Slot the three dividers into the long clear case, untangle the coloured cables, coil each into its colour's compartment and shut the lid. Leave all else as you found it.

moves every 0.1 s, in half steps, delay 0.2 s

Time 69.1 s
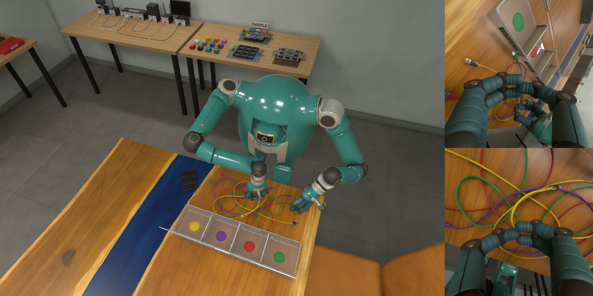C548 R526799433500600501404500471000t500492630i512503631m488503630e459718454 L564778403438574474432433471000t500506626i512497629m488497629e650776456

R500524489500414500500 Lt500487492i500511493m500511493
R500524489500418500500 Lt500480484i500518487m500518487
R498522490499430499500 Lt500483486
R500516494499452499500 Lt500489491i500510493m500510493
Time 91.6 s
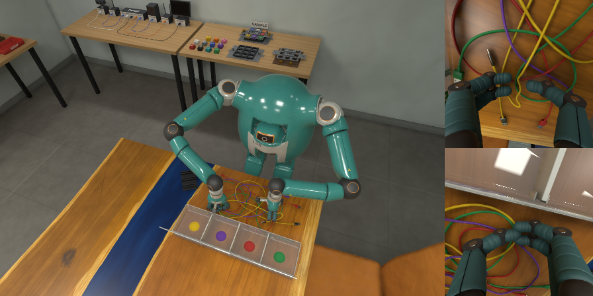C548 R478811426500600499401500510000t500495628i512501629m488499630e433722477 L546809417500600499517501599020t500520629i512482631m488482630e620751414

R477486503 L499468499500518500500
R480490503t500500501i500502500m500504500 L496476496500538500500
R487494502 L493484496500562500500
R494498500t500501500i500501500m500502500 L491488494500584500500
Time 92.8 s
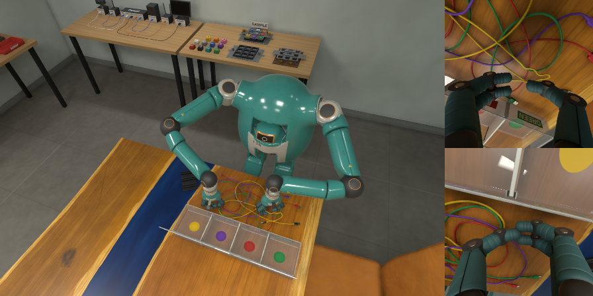C548 R473807427500600500401500510000t500494629i512503631m488503630e430720480 L541799414500600500600500495020t500520629i512482631m488482630e615735406

L490496493500596500500e487472490
L490496493500596500500
L490498493500594500500
L489498492499594499500
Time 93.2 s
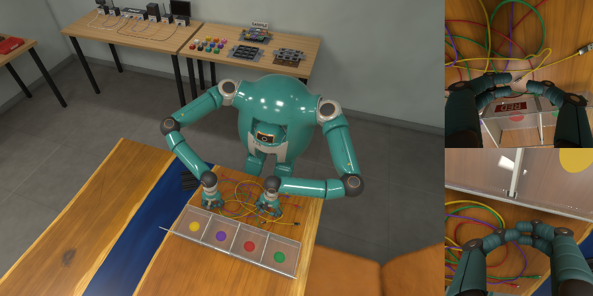C548 R473807427500600500401500510000t500494629i512503630m488503630e430720480 L539798413500600500572500430020t500520629i512482631m488482630e613730404

L490498493499584499500
L493498496500570500500
L496498496500546500500
L499500496500524500500
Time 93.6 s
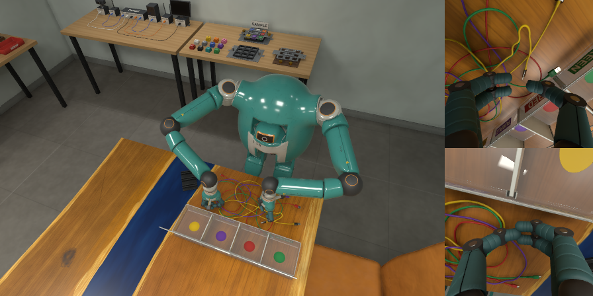C548 R473807427500600500401500510000t500495629i512503630m488503630e430720480 L537797411500600500514500401020t500520629i512482631m488482630e610727403

hold
L500500500
hold
hold
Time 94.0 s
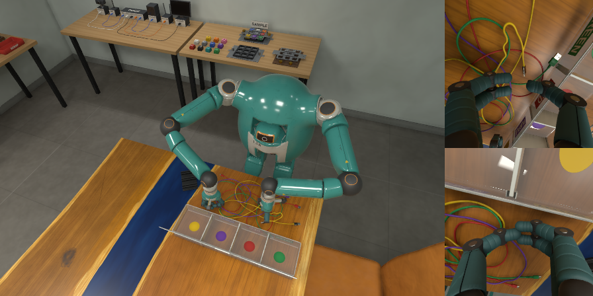C548 R473807427500600500401500510000t500495629i512503630m488503630e430720480 L537797410500600500497500400020t500520629i512482631m488482630e610726403

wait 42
L500520492500494500500
L500540483500488500500
L498548482500488500500
L497546486499490501500
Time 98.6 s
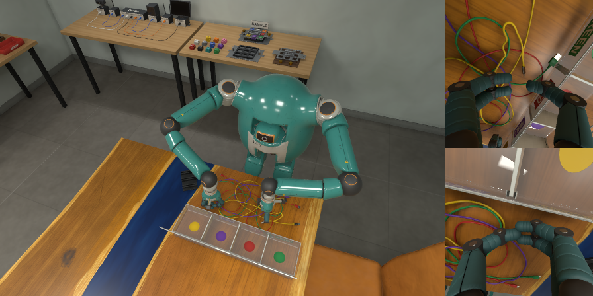C548 R473807427500600500401500510000t500495629i512503630m488503630e430720480 L537800409500600500500500400020t500520629i512482631m488482630e610729403

L498544493
L500534497
L500518500500500500500
L499508499
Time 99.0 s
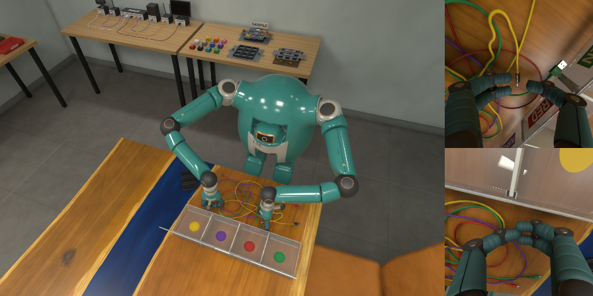C548 R473807427500600500401500510000t500495629i512503630m488503630e430720480 L536810407500600500506500400020t500519629i512482631m488482630e609734405

hold
hold
hold
hold
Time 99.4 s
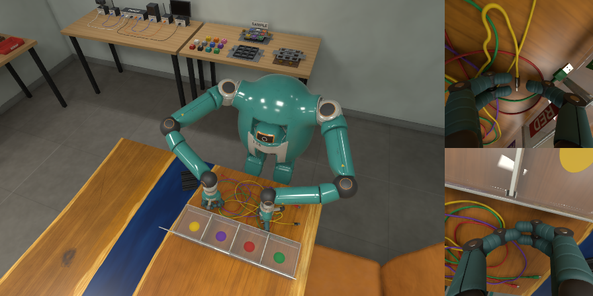C548 R473807427500600500401500510000t500495629i512503630m488503630e430720480 L536812407500600500506500400020t500519629i512482631m488482630e609734405

hold
L500502500
L500506500
L500508500
L500508500
L501508499
